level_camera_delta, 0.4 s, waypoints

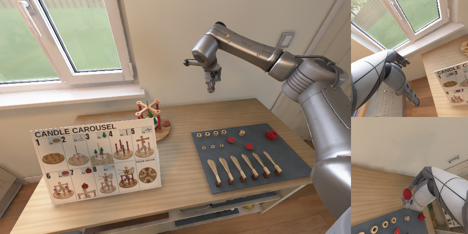R 188 346 624, 20 98 -9, 50 -2 87, 20, tips 14 26 134, 16 74 135, 7 49 68, -11 47 60. L -539 160 233, 1 100 0, 41 0 -91, 104, tips 9 10 133, 25 -112 135, 6 -113 135, -11 -113 131. Base. Camera 1386, 0 66 75, 100 0 0

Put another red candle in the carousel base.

R488493505501501500485t499509498i501491498m500499500r500500500 L501499500500500500500 B500500500
